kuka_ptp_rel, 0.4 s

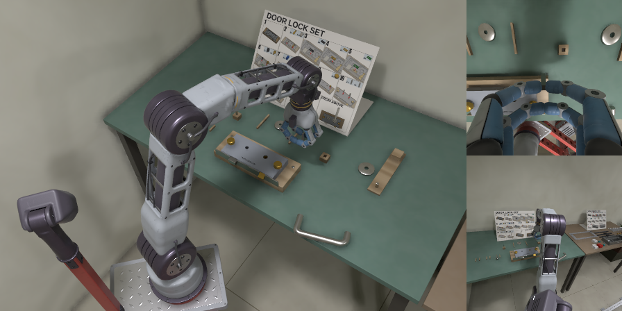R joints 62 12 98 0 69 75, 553 -436 127, 0 0 -100, -73 -68 0, 3, tips 19 -10 130, 18 9 130, -18 5 129, -18 -6 129. Torso joints 186. Base. Camera -295 -185 1143, 64 -3 -77, -17 -98 -10

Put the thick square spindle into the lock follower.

PTP_REL {A1 -6.90, A2 -9.18, A3 11.43, A4 -0.04, A5 -2.10, A6 6.94}
GRIP(0.0)
